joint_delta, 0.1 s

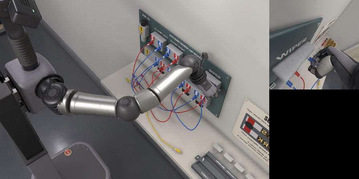R joints 106 59 79 65 68 81 -82, 594 -450 264, 30 19 -94, 10 -98 -17, 0, tips 14 31 89, 15 48 93, 5 38 53, -9 37 47. Torso joints 775. Base. Camera -102 -914 1269, 36 52 -77, 80 -60 -4

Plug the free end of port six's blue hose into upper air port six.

R487490498551393514546500t507524481i508474474m500500500r500500500 T501 B500500500
